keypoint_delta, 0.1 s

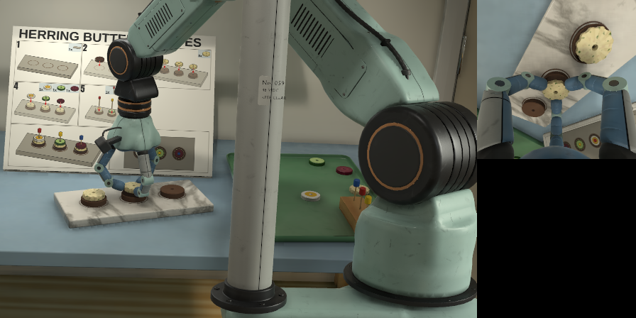R -156 573 1359, 1 100 0, -51 0 86, 30, tips 0 -24 132, 20 11 131, -19 11 131. Base. Camera 604, 2 34 94, 100 -7 0

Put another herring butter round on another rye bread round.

R500503500492501513507501488t500503499i496497498m505497498
